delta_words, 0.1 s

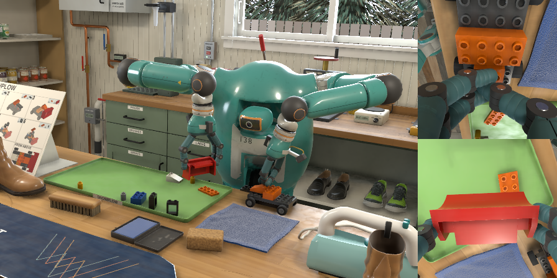R -9 429 1309, -1 100 1, 83 0 56, 89, tips 0 -55 145, 12 51 147, -12 51 147. L 179 468 1272, -27 95 15, -51 -1 -86, 0, tips 0 -2 142, 12 1 141, -12 -2 145. Base. Camera 541, 1 26 96, 100 -4 0

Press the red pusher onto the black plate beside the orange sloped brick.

R right 54 up 3 near 2 ccw 13 close 15t500533497i500474498m500472498 L right 1 down 12 near 2 tipaway 0t500480487i500515493m500518490 B500500500
